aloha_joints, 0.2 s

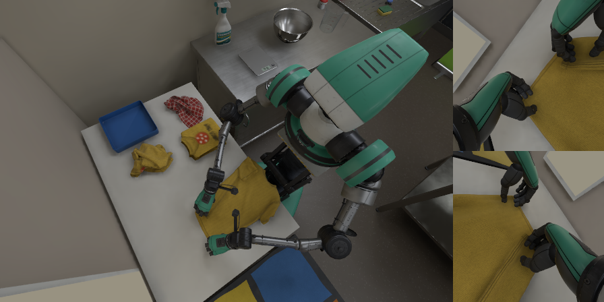R joints 45 26 -54 90 35 -62 19, 541 -33 838, 0 0 -100, 86 50 -1, 23, tips 15 28 124, 21 66 125, 4 66 125, -12 66 121, -27 68 109. L joints 52 34 -59 83 46 -54 17, 585 114 836, -1 0 -100, -90 44 1, 23, tips 15 -28 125, 21 -66 125, 4 -65 125, -12 -66 122, -27 -68 109. Torso joints 292. Base. Camera 629 162 1916, -28 -34 -90, -83 55 5
[0.908, 0.590, -1.026, 1.447, 0.801, -0.948, 0.297, 0.24, 0.015, -0.028, 0.125, 0.021, -0.066, 0.125, 0.004, -0.065, 0.125, -0.012, -0.066, 0.122, -0.027, -0.068, 0.109, 0.782, 0.447, -0.945, 1.574, 0.606, -1.078, 0.339, 0.24, 0.015, 0.028, 0.124, 0.021, 0.066, 0.125, 0.004, 0.066, 0.125, -0.012, 0.066, 0.121, -0.027, 0.068, 0.109, 0.292, 0.000, 0.000, 0.000]

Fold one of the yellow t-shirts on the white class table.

[0.921, 0.574, -1.020, 1.385, 0.817, -0.930, 0.267, 0.25, 0.015, -0.027, 0.125, 0.021, -0.067, 0.126, 0.004, -0.066, 0.125, -0.012, -0.066, 0.122, -0.027, -0.068, 0.109, 0.816, 0.402, -0.949, 1.488, 0.628, -1.054, 0.294, 0.25, 0.016, 0.028, 0.124, 0.021, 0.067, 0.126, 0.004, 0.067, 0.126, -0.012, 0.066, 0.121, -0.027, 0.068, 0.109, 0.291, 0.000, 0.000, 0.000]
